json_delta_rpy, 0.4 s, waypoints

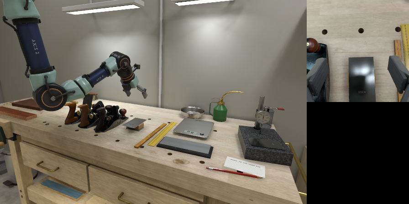R 435 -139 170, 62 0 -79, 0 -100 0, 88. Base. Camera -387 -633 391, 87 42 -26, 44 -90 1

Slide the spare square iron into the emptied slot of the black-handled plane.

{"arm": {"position": {"x": 0.5, "y": 0.8, "z": -2.1}, "rotation": {"roll": 0.1, "pitch": 1.0, "yaw": 0.0}}, "base": {"forward": -0.1, "left": -7.8, "turn_left": 0.0}}
